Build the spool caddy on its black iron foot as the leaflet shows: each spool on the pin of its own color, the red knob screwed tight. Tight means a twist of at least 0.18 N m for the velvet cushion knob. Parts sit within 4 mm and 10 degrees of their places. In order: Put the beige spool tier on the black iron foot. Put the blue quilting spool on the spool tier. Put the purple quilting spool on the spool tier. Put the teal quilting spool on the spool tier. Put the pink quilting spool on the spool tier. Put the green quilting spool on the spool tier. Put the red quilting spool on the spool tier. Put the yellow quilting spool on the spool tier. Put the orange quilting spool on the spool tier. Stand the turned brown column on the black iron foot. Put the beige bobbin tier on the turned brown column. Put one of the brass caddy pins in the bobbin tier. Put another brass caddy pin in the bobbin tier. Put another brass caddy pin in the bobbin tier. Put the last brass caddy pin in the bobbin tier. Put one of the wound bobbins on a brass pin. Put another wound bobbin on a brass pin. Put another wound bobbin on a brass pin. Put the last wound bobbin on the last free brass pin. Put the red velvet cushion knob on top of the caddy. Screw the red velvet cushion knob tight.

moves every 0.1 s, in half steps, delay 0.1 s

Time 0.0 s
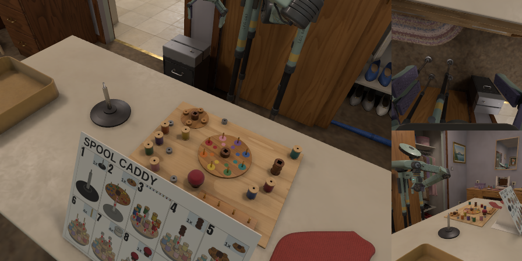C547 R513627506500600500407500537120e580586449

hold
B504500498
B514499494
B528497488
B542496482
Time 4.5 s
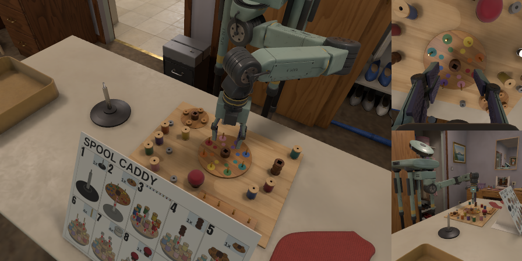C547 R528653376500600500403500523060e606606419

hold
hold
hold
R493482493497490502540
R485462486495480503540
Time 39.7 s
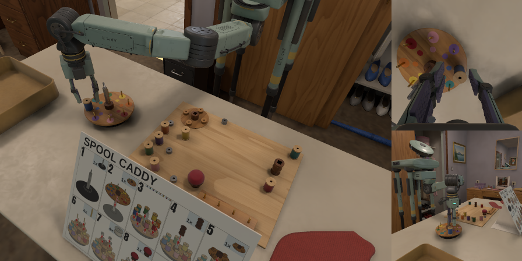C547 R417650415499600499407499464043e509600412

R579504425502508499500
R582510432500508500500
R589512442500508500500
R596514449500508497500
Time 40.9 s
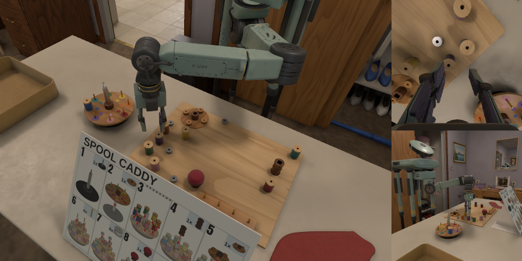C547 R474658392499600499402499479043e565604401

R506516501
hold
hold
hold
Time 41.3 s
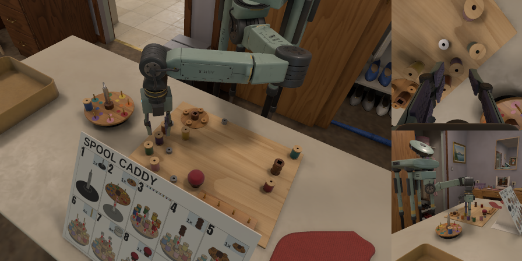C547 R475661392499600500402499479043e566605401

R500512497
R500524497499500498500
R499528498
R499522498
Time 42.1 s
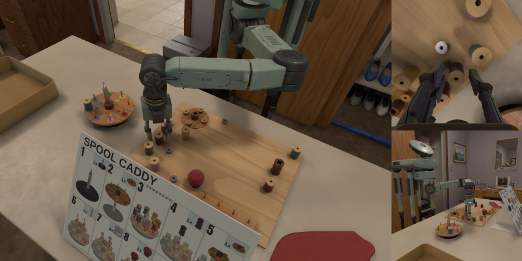C547 R475668391500600500402500479043e565608400

hold
R500500500500500500477
hold
hold
hold
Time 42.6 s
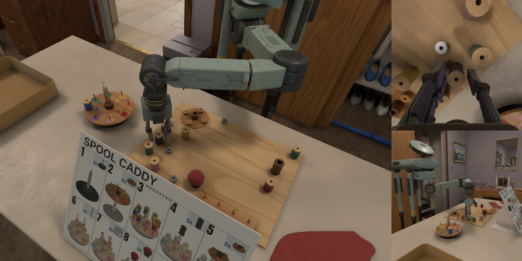C547 R475668391500600500402500479030e565608400

hold
hold
hold
R500500500500500500491
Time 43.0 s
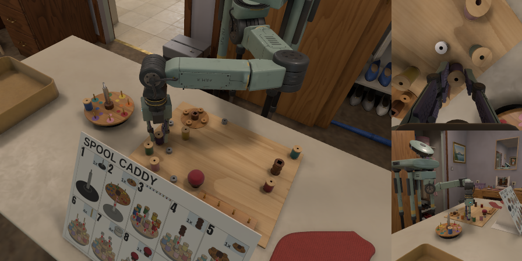C547 R475668391500600500402500479026e565608400

hold
hold
hold
hold
R500482500
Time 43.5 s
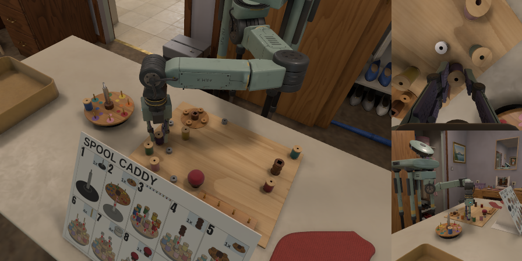C547 R475668391500600500402500479026e565608400

R494462499
R479442498
R460434496
R436442496
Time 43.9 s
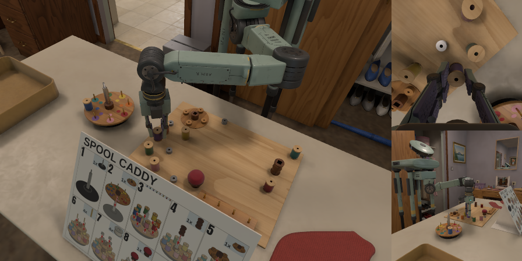C547 R472659391500600500402500479026e561603401

R418460495
R406478495500500500500
R402488501
R404492514
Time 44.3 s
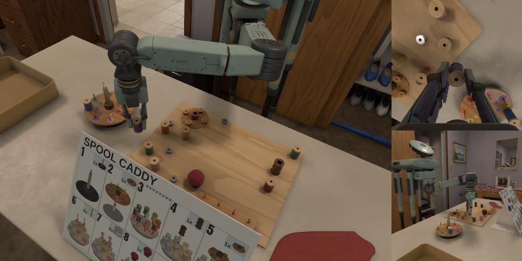C547 R455651390501600501402501479026e540601402

R405492525
R411492541
R418492553498498501500
R426494562
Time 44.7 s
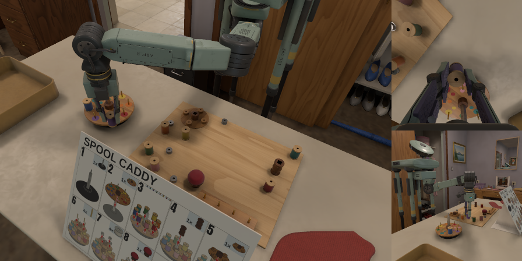C547 R435649396501600500402501479026e521600406

R435498561
R443506555
R455512544
R474518528
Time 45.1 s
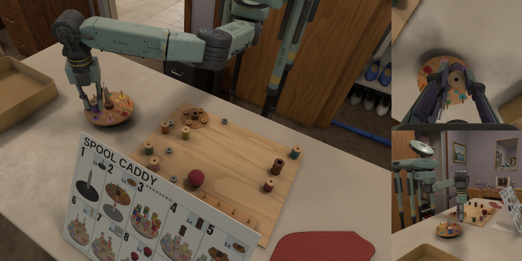C547 R421650408501600500402501478026e510600411

R489518513
R497512502
hold
hold
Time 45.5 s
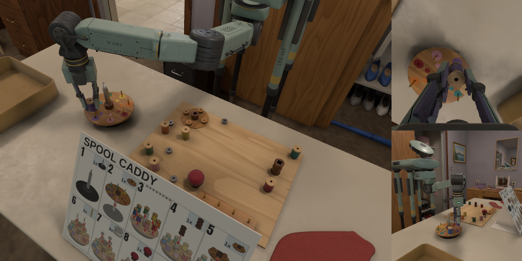C547 R419653411500600500402500478026e509602412

hold
R500502500
R500504503
R498506504
R498508501501500502500
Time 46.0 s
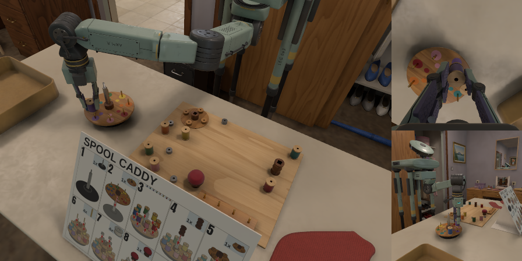C547 R419653411500600500402500478026e508602412

R500510500
R500510500
R500512500
R500512500
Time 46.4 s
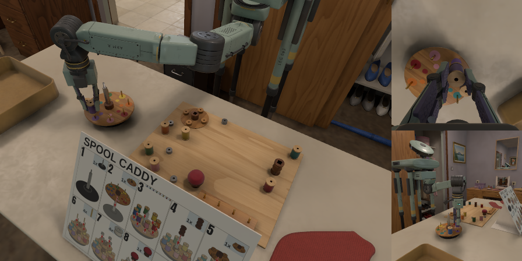C547 R419656411500600500402500478026e509603411

R500510500
R500510500
R500510500
R500512500
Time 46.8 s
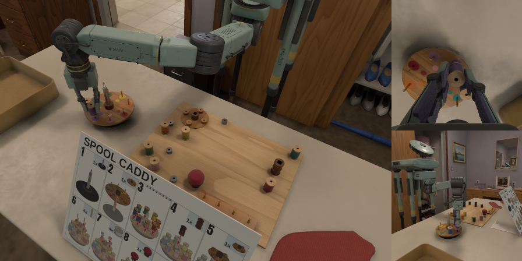C547 R419658411500600500402500478026e509604411

R500510500
R500510500
R500510500
R500510500
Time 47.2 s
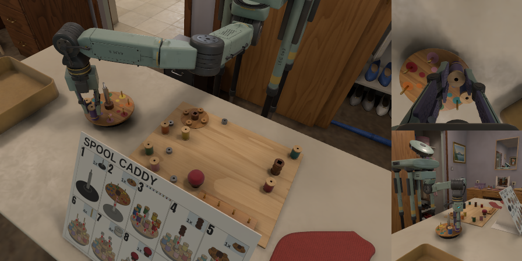C547 R419660411500600500402500478026e509605410

R500510500
R500512500
R500510500
hold
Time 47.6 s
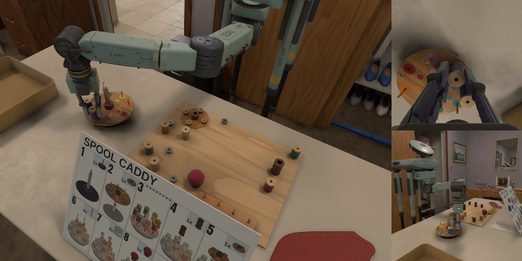C547 R419662411500600500402500478026e509606410

hold
hold
hold
R500500500500500500510
hold
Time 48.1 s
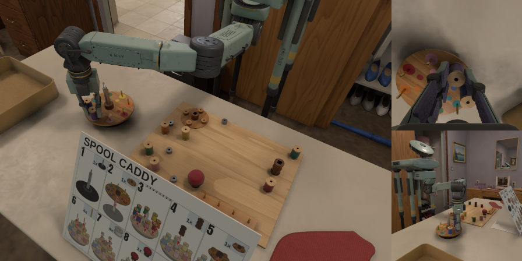C547 R419662411500600500402500478027e509606410

hold
hold
hold
hold
R503482500
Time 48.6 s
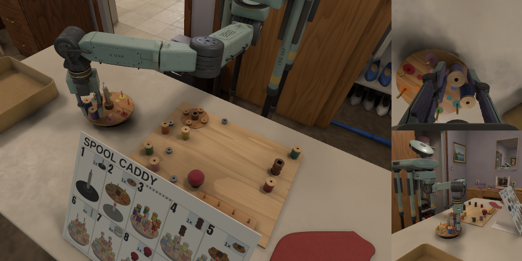C547 R419662411500600500402500478036e509606410

R507462500500500500507
R524452495
R543456492
R570474485500498500500
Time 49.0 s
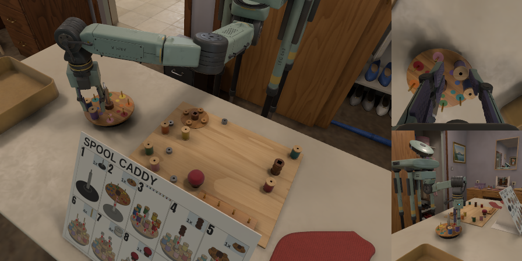C547 R424654411499600500402499478043e514602409

R591492482
R602500482502498499500
R602502482502498499500
R601504480
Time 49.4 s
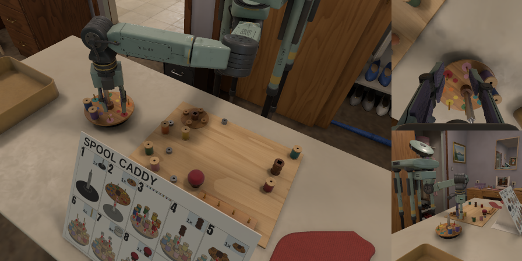C547 R444653407499600500403499477043e535600403

R604504480500498497500
R605504479500496497500
R604502480
R604502480502498499500
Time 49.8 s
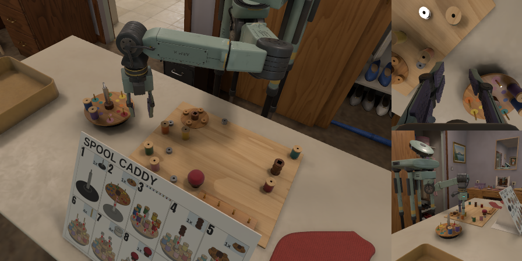C547 R467653403499600499403499475043e557600401

R604502480502498499500
R604504480
R604502480502498499500
R604502480502496499500
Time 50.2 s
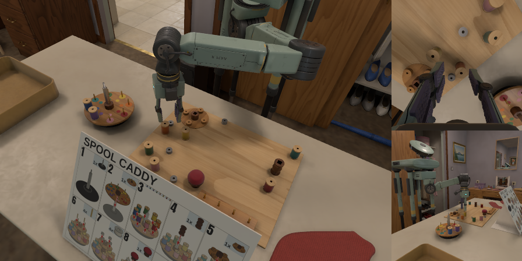C547 R489654399499600500404499474043e579602405

R604504480
R604502480500498497500
R601502480500498497500
R604502480
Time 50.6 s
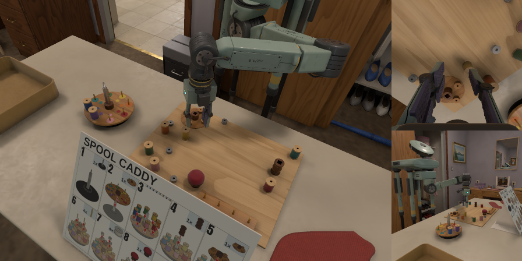C547 R511654395499600500404499472043e599604415

R604502480502498499500
R605502479500496500500
R602504482
R599504481500498497500
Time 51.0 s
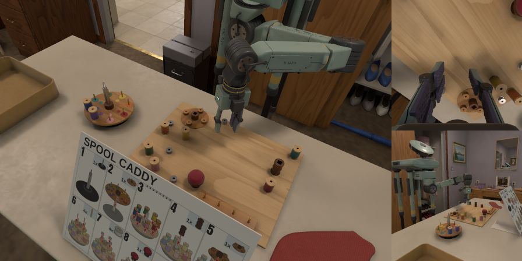C547 R537655390499600500405499470043e616609427

R603502479500498497500e556486568
R603502479e550478570
R604500480499496498500
R602502482
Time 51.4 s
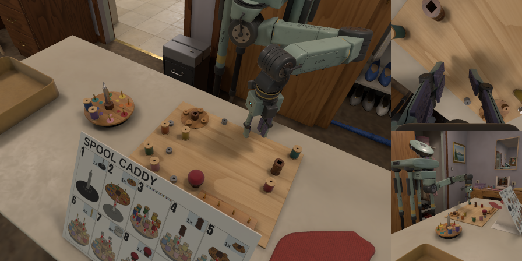C547 R556655387500600500405500468043e627607442

R604502480
R601502480502498499500
R599504481
R582510484
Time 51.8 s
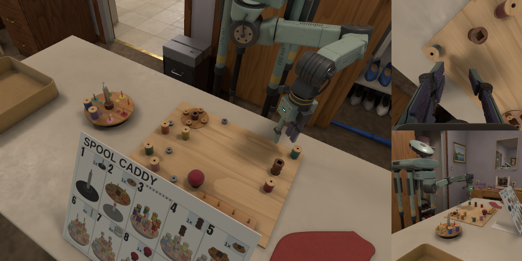C547 R578656383499600501406500467043e633610453

R562518488499498498500
R534524493
R515524497
R503514500
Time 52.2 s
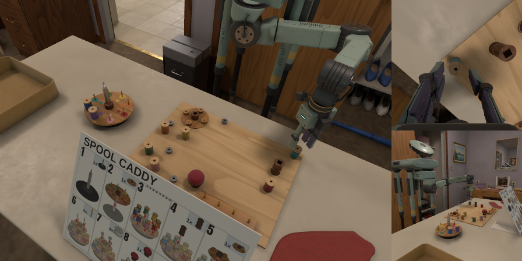C547 R587660381500600500406500466043e635613456

R500504500
hold
hold
R498512501
R498524501
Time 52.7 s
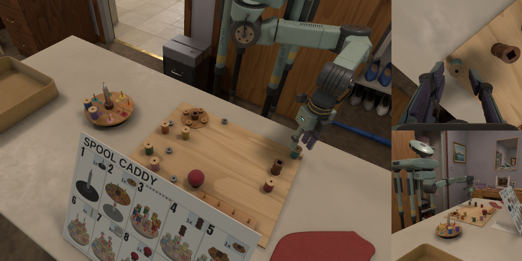C547 R587661381500600500406500466043e635614457

R500528500
R500522500
R500518500
R500516500
